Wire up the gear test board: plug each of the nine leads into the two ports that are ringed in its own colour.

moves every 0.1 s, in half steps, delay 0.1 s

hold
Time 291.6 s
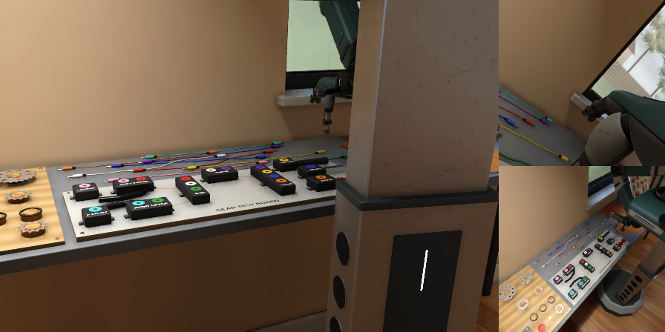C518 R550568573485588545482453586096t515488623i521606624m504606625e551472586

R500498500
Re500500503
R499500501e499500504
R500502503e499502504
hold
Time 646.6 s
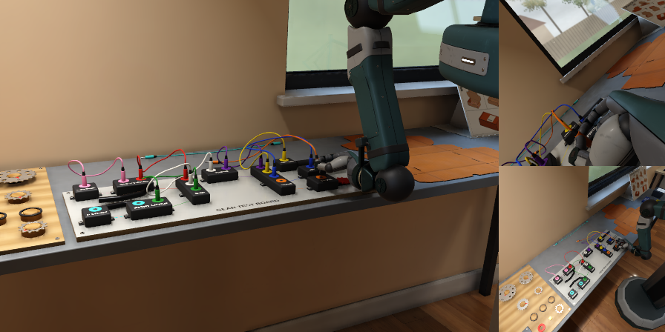C518 R543590536411515543544502590000t518538606i519555608m506544563e563502515

hold
R500500500
hold
R500502500
R500506500
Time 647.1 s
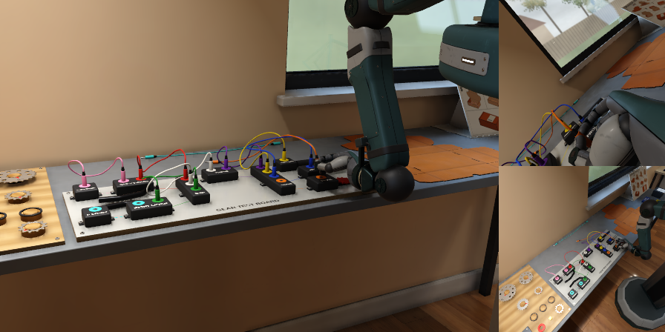C518 R543590536411516543544502590000t518538606i519555608m506544563e563502515

R500512500
R500512500
R500510500
R503506500
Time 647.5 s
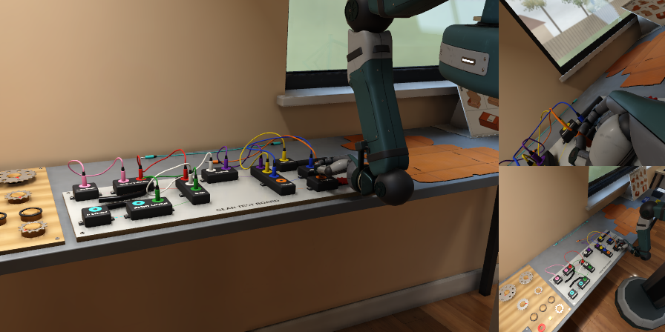C518 R543593536411515543544502590000t518538606i519555608m506544563e563504515

hold
R503502497
R504502496
R504502498500500500500
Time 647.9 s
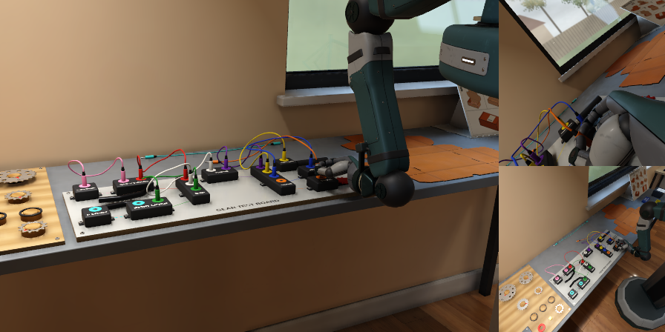C518 R543593536411516543544502590000t518538606i519555608m506544563e564504515

R504502504500502500500
R507504501
R510504495499502499500
R511504491497500495500
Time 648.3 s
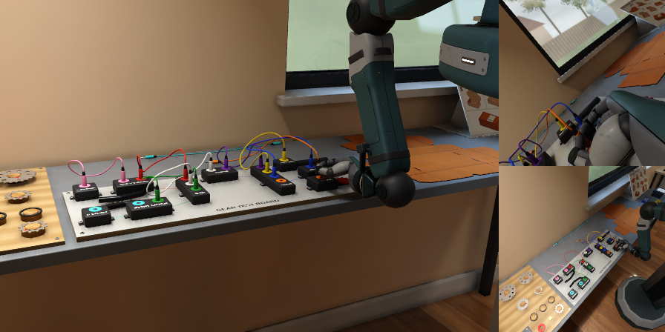C518 R545593536412516544545502589000t519537606i519555608m506544563e564505515

R509504490494500489500
R508504491492500485500
R507504493492498482500
R501504496489496477500
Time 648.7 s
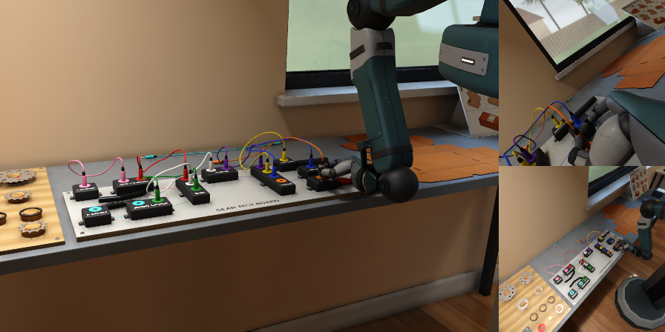C518 R546594535413524543545502589000t518537606i519555609m506544563e565502516

R498502496487496475500
R501502496494498489500
R505504494502502504500
R504504496500500503500
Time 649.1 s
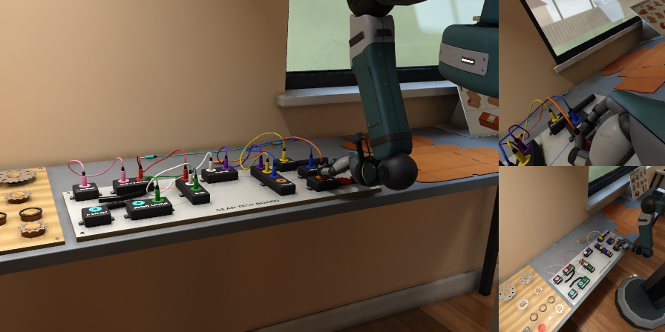C518 R546595535415534541544501590000t518537606i519555609m506544563e564497517

R501504496495498493500
hold
hold
hold
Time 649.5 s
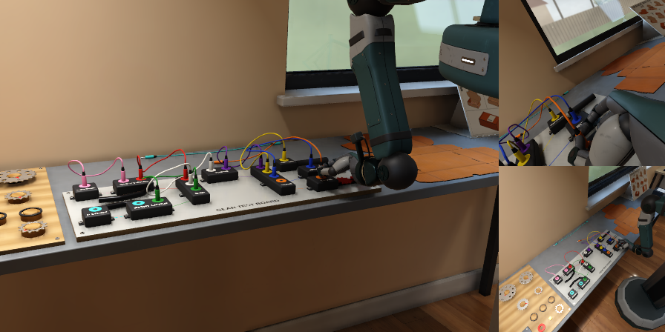C518 R545595535416536540543502590000t519537606i519555609m506544563e564496517

hold
hold
R501502496494494476500t501510495i502490494
R500500497489486453500t501500500i500499500
R499496499485478436500t500498500i500502500
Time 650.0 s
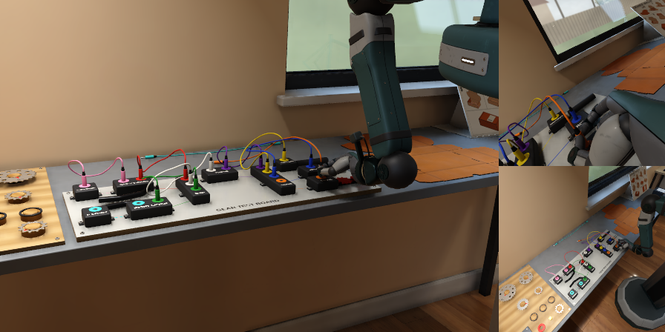C518 R545595535419546536540499591000t519537606i519555609m506544563e564489518

R499490501483470432500t500496500i500504500
R496484504482466436500t499495501i499504500
R495482503484466443500
R496484502486470456500t500499500i500503500m500500502
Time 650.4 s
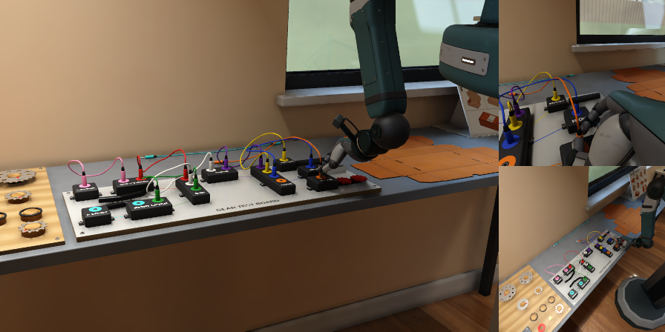C518 R546595535444582514519496598004t519533607i518560609m506544563e564466517

R497488503490478469500t499501499i500502499m500499506
R497494503493488483500i500501499m500498507
Rt499505500i501494499m500500509
hold
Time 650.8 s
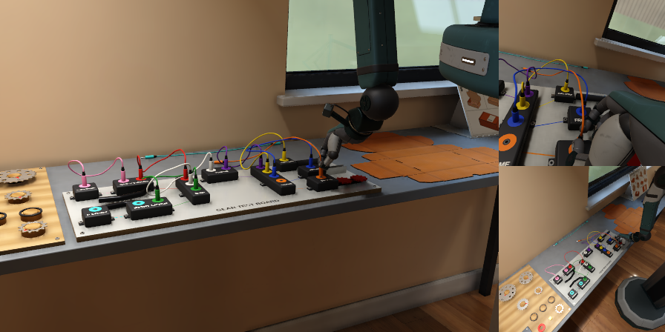C518 R546593534459591501504500600004t518533606i518562608m506543569e564459515

Rt500504500m500501504
Rt500497500i500495500
Rt500500498i500496498
Rt501509494i502489493m500500498
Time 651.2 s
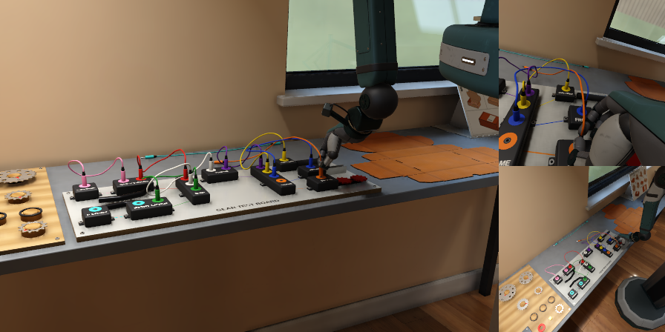C518 R546593535459591501504500600000t518535607i519555609m506544574e564459515

Rt503518488i504484487m500500497
Rt502516490i503486489m500500497
Rt502514493i503487492m500500497
R503502500t501511495i502490494m500500497
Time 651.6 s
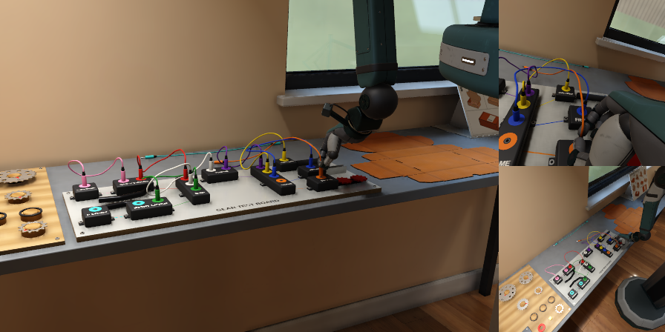C518 R546593535459591501504500600000t518535606i519555608m506544571e564459515

R504506498m500500497
R504512498t501512494i502489493m500500497
R501516499t501514492i502487491m500500497
R501516499t501516491i502485490m500500497
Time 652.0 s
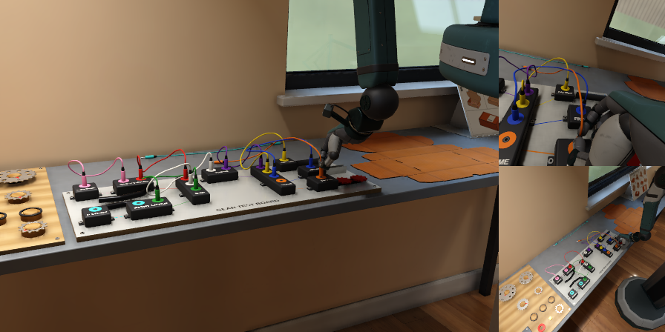C518 R547594534459591502505500600000t518535606i521555608m507544567e565460516

R500520497t502518490i501483489m500500497
R500524497t502520488i502482487m500500497
R500524497t504522487i504480486m500501498
R500520497t503522487
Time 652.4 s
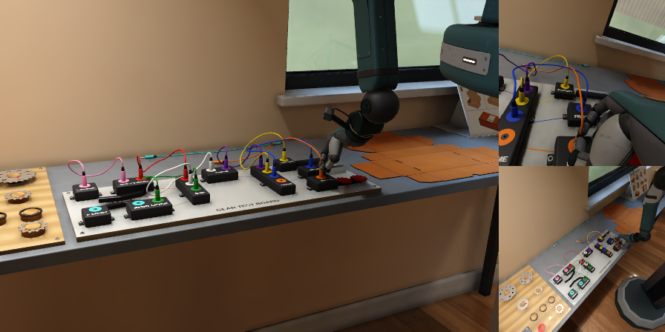C518 R547595534459591502505500600000t517535605i519555607m507544564e564462516

hold
R500512500
R499504501t502517491i503484490
R497502500t501506497i501494497
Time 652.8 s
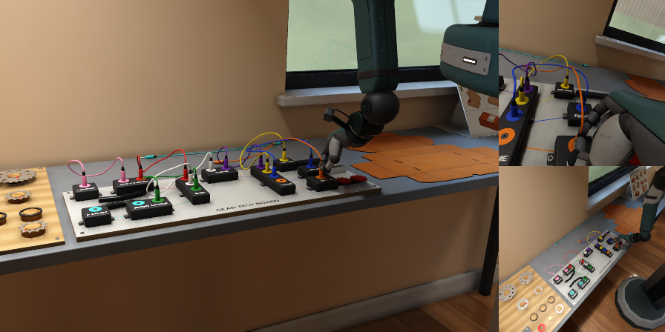C518 R547595534459591502505500600000t517536606i519555608m507545563e565461516

R500500500t500499500i500501500
R511496499500504500500t500496499i499503499
R524494500500506500500t500496500
R523496499t500498500i499505500m500499502
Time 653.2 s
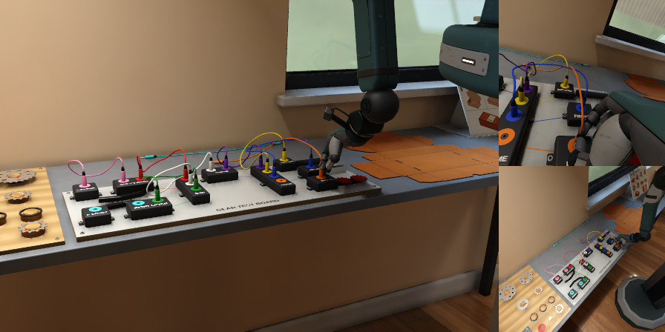C518 R548595534459591502506500600000t517535605i519556607m507545563e565461516

R511498499500502500500m500499506
Rt501501501
Rm500500506
R501496501t501498501i500502500m500500506
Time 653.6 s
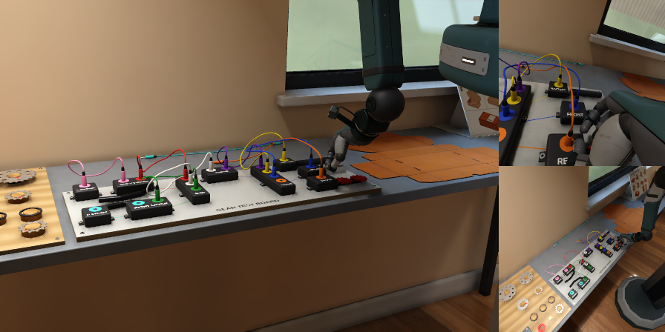C518 R550594534459591503508500600004t517533606i518561608m507544568e567460517

R510476501500502500500t500498500
R514450499500504500500m500500502
R510424501503502500500m500500501
R499410504504500501500
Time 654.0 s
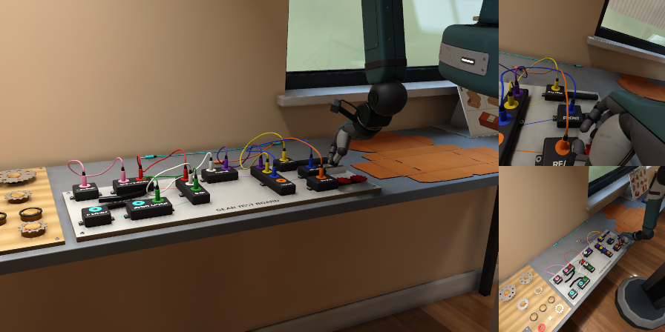C518 R552587534459591504510500600007t518531606i518563608m507543573e569451515

R488416511511496502500m500500501
R478432516517494505500
R471464520522492506500
R471492520523492507500
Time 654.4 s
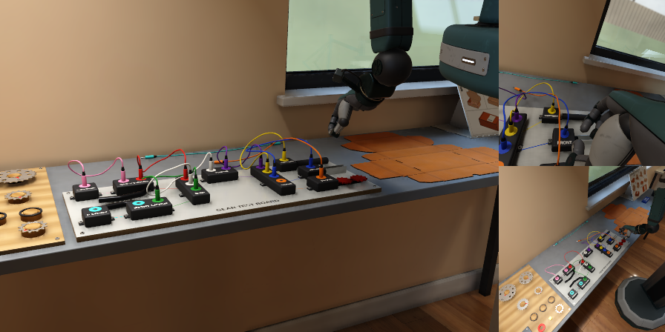C518 R550572537458590510507493599007t518531606i518563608m507543574e571440510

R481504513
R492502503506498502500
hold
hold
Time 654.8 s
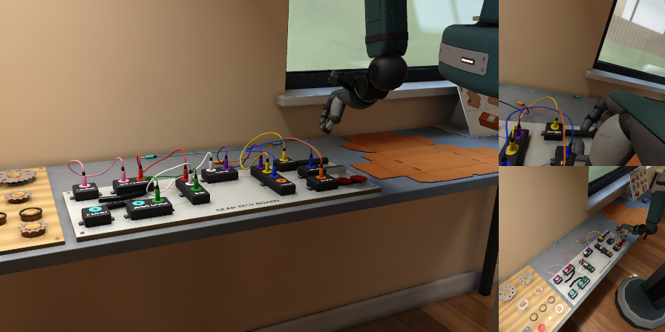C518 R546571540454587517504483598007t518531606i518563608m507543574e568444511

B501500500
B509500504
B523500512
B539501525
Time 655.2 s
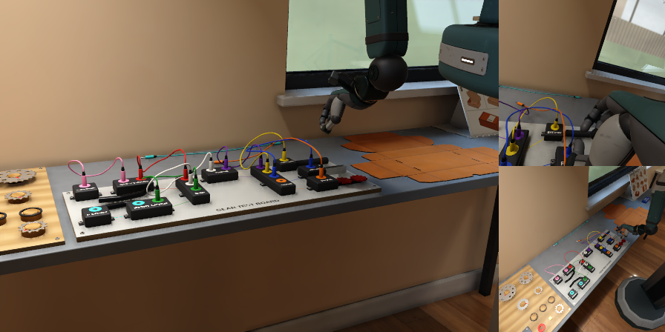C518 R546570540454587518505482598007t518531606i518563608m507543574e565444512

R492504501 B550502537
B556503539
B555503537
B549503532
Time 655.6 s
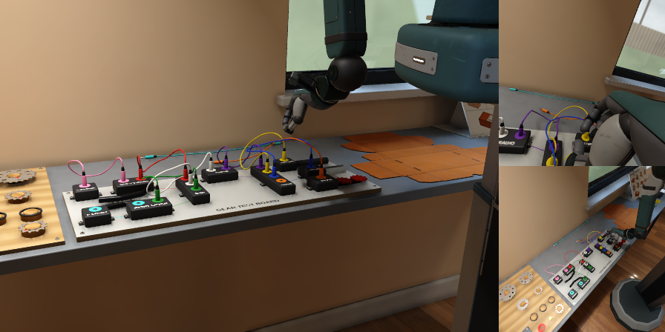C518 R520571537453587515498482598007t518531606i518563608m507543574e544444509

B537503524
B521502515
hold
hold
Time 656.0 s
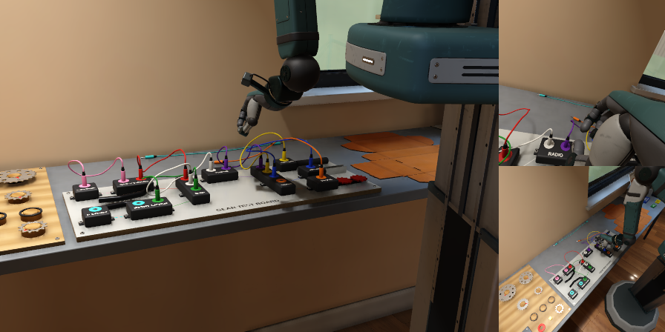C518 R497571531453587512491482598007t518531606i518563608m507543574e523444505

hold
R497500500
hold
hold
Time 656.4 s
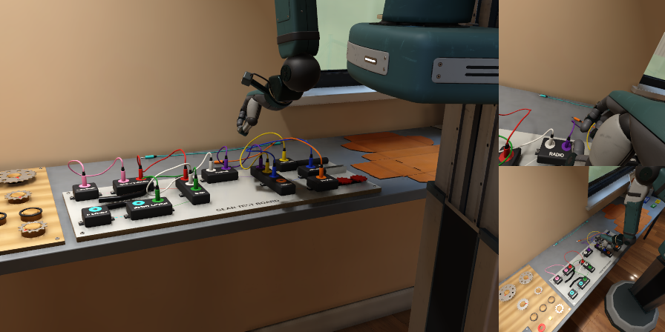C518 R498571531452587512491482598007t518531606i518563608m507543574e523444505

hold
hold
hold
R499502526497504500500 B500500500
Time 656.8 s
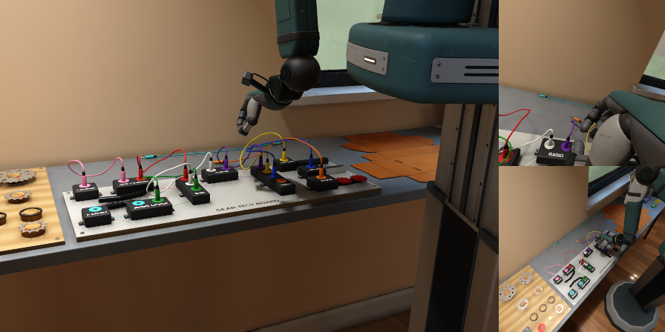C518 R498571531452587512492482598007t518531606i518563608m507543574e523444506

R498506554493510502500
R495508578490514502500
R493510595489516504500
R494510609489518504500
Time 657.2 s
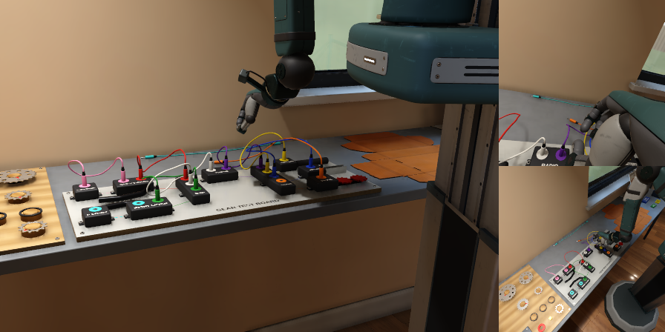C518 R497572543452587511499487599007t518531606i518563608m507543574e527444508

R496514619489518504500
R496522622489518504500
R496536616489518504500
R497560594492514503500
